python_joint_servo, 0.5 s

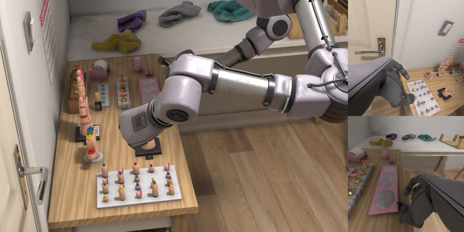R joints -36 -1 103 -43 -71 152, 192 -397 20, 46 -19 -87, -57 -82 -12, 11, tips 15 28 108, 22 64 110, 5 44 74, -11 40 66, -27 37 59. L joints 3 58 114 95 -67 23, 440 312 310, -29 -67 -69, -96 25 16, 24, tips 15 -20 125, 23 -73 125, 5 -43 74, -11 -40 66, -27 -38 59. Torso joints 617. Base. Camera 675 1431 949, -24 -85 -47, -96 29 -5
right.servo_j([-0.627, -0.009, 1.800, -0.757, -1.243, 2.654])
right.gripper.move(0.011)
right.move_thumb(0.015, 0.028, 0.108)
right.move_index(0.022, 0.064, 0.110)
right.move_middle(0.005, 0.044, 0.074)
right.move_ring(-0.011, 0.040, 0.066)
right.move_little(-0.027, 0.037, 0.059)
left.servo_j([0.045, 1.016, 1.987, 1.664, -1.176, 0.402])
left.gripper.move(0.024)
left.move_thumb(0.015, -0.020, 0.125)
left.move_index(0.023, -0.073, 0.125)
left.move_middle(0.005, -0.043, 0.074)
left.move_ring(-0.011, -0.040, 0.066)
left.move_little(-0.027, -0.038, 0.059)
torso.move(0.617)
base.move(0.000, 0.000, 0.000)

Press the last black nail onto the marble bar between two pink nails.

right.servo_j([-0.570, 0.000, 1.713, -0.734, -1.244, 2.669])
right.move_index(0.023, 0.064, 0.109)
left.gripper.move(0.023)
left.move_thumb(0.014, -0.019, 0.124)
left.move_little(-0.027, -0.038, 0.060)
